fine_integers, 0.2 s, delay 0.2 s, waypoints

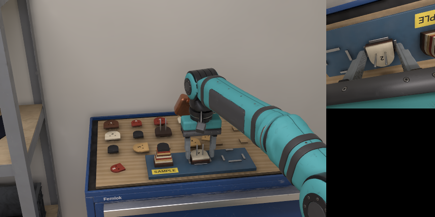R 472 294 48, -1 0 -100, -39 92 0, 61. Base. Camera -551 118 705, 86 24 -44, 27 -96 -1
47226,29428,4825,6252,-30712,-42,6139,0,0,0

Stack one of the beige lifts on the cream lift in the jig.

48204,29817,9721,6365,-30755,-138,6139,48,83,-3
